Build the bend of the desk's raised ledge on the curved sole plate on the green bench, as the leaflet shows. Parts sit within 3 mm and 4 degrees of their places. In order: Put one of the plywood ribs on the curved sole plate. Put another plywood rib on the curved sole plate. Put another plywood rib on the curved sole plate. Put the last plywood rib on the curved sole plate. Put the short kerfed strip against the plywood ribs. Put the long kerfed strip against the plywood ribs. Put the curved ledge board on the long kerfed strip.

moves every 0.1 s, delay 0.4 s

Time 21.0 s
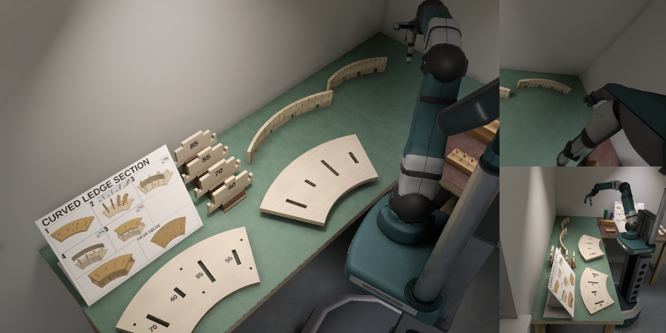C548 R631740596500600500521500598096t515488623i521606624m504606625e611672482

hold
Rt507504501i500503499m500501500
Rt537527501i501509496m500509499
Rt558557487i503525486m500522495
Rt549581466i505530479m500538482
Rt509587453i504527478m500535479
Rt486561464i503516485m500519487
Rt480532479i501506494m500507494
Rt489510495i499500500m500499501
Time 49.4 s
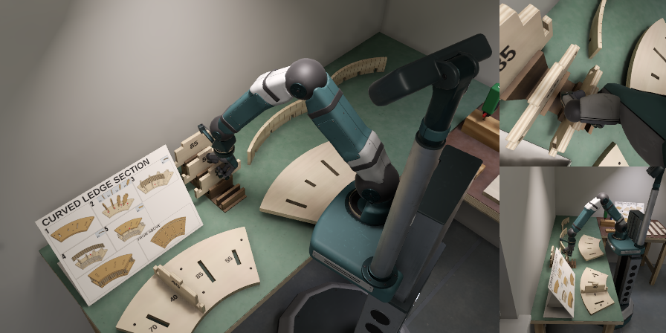C548 R470807510448580469569560541000t554547571i520535572m506536572e532683484

Rt495499503
Rt494500502
Rt494501501
Rt494501500
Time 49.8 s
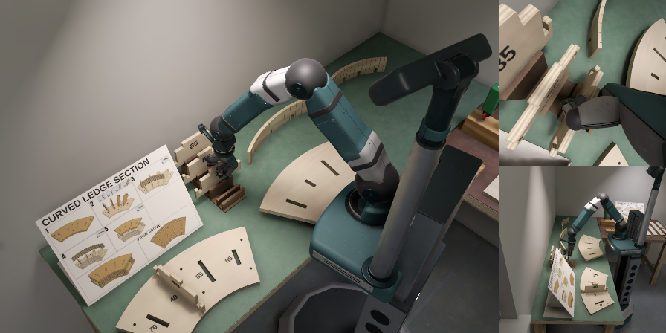C548 R470807510448580469569560541000t547545576i520535572m506536572e532683484

Rt494502500
hold
R499500500
R499494500t495502500
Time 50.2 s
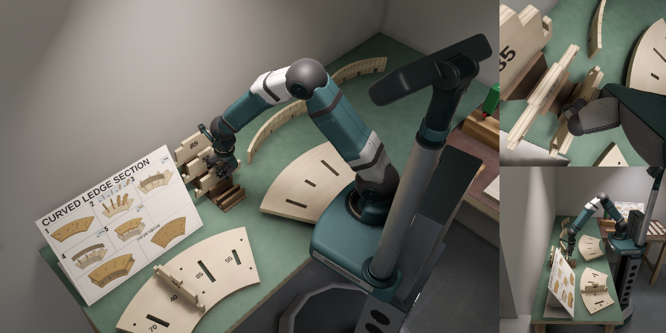C548 R470807510449580469569560541000t543543579i520535572m506536572e532683484

R499487500
R500476500
R502470498500498501500
R506475490500491500500
R510485481500485500500
R508489473500481500500
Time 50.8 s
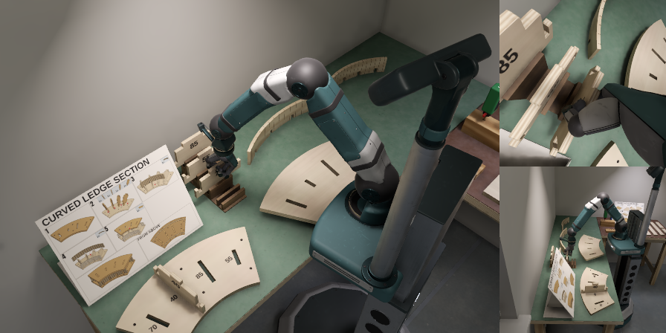C548 R470803510449580469569560541000t543543580i520535573m506536572e535680483

R503487468500480500500
R497485463500479499500
R493483460500479499500
R488482457500479500500
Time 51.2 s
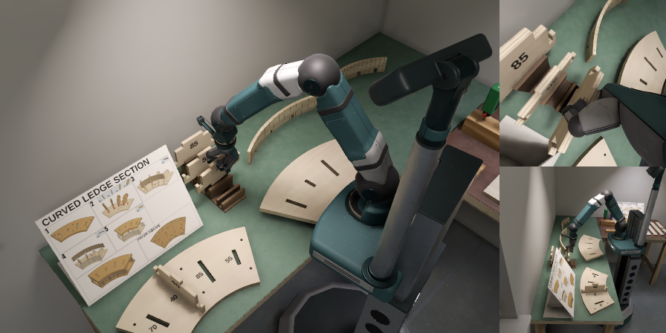C548 R472795504453580462562560550000t543543580i520535574m506536572e541675478

R484481454500480500500
R480481452500480500500
R477482451500479500500
R476484450500479500500
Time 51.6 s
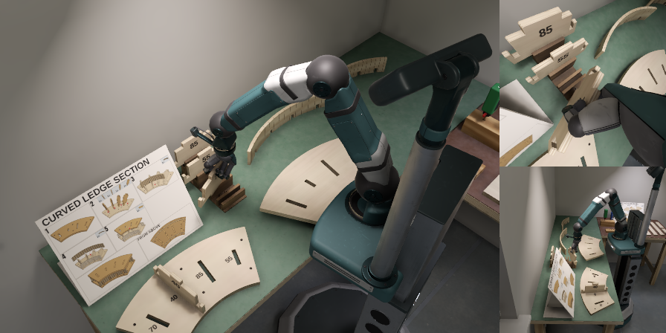C548 R472789491465580451548560564000t543543580i520535574m506536572e543673473

R475485449500480499500
R474488449500480499500
R474491450500480500500
R475496451500480500500
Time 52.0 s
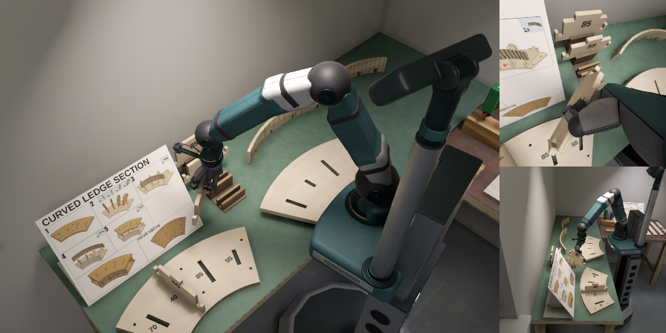C548 R465782471480580443527560575000t543543580i519535574m506536572e542672465

R477499453500480500500
R478503455500479501500
R480506457500479501500
R483510458500480500500
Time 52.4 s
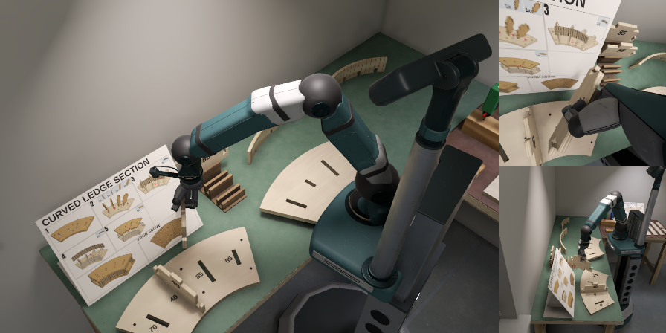C548 R454777448500580440502560580000t543543580i519535574m506536572e534677457

R484514460500480500500
R487518463500480500500
R489521466500480501500
R493524468499480501500
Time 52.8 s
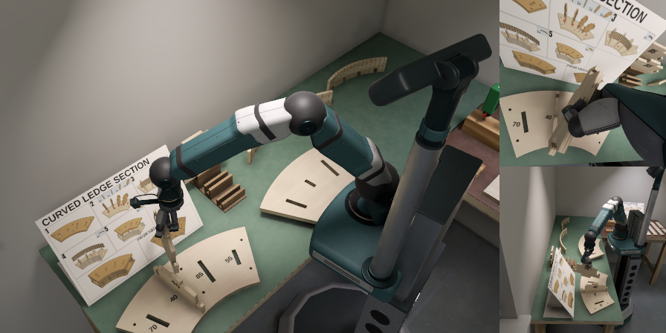C548 R446778429518580442479560577000t543543580i519535574m506536572e525684449

R495527470500480501500
R498530473500481500500
R499532476500482500500
R501530481500485501500
